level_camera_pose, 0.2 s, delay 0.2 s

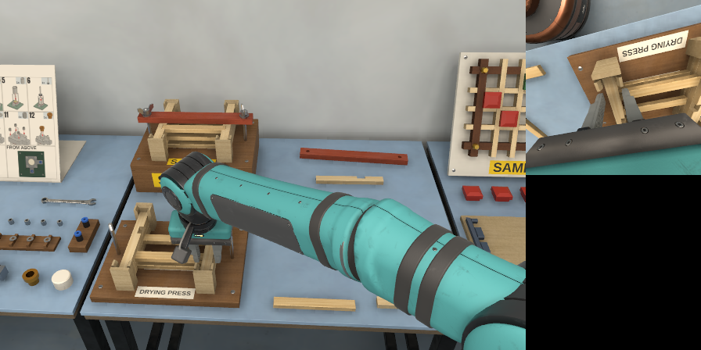R -127 728 652, 0 99 17, -100 -1 5, 31. Camera 802, -1 63 78, 100 2 0
R468682413500599517400499505031

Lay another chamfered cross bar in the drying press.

R486673407495599511409500459031
